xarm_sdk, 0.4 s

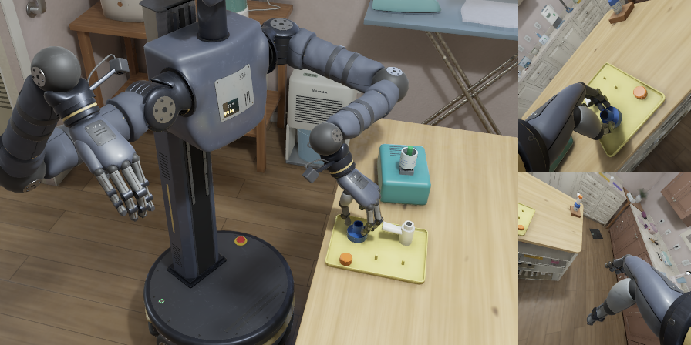R 355 -497 350, 0 0 -100, 100 0 0, 96, tips 15 -12 123, 21 106 124, 4 106 125, -13 107 122, -28 104 102. L 528 -20 44, 0 0 -100, -99 -17 0, 29, tips 15 -25 125, 24 -69 125, 7 -69 126, -10 -40 66, -21 -39 59. Base. Camera 1016 -874 966, -53 57 -62, 73 68 -1
right.set_servo_cartesian([355.0, -496.8, 349.6, -180.0, 0.0, 90.0])
right.set_gripper_position(850)
right.move_thumb(14.9, -12.0, 123.1)
right.move_index(21.1, 105.6, 124.2)
right.move_middle(3.9, 106.3, 125.3)
right.move_ring(-12.6, 106.7, 121.6)
right.move_little(-28.2, 104.3, 102.2)
left.set_servo_cartesian([527.7, -19.6, 44.1, 179.8, 0.0, -80.5])
left.set_gripper_position(260)
left.move_thumb(15.0, -24.8, 124.5)
left.move_index(23.8, -69.0, 125.5)
left.move_middle(6.5, -69.3, 125.5)
left.move_ring(-9.7, -40.4, 65.7)
left.move_little(-21.3, -39.2, 59.4)
base.move(0.0, 0.0, 0.0)

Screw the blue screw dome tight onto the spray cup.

right.set_servo_cartesian([354.9, -496.9, 349.6, -180.0, 0.0, 90.0])
left.set_servo_cartesian([527.9, -19.3, 42.0, 179.9, 0.0, -80.4])
left.set_gripper_position(191)
left.move_thumb(15.1, -29.4, 124.4)
left.move_index(23.7, -64.5, 125.5)
left.move_middle(6.5, -63.8, 125.6)
left.move_little(-20.8, -39.2, 59.0)
base.move(0.1, 0.0, 0.0)
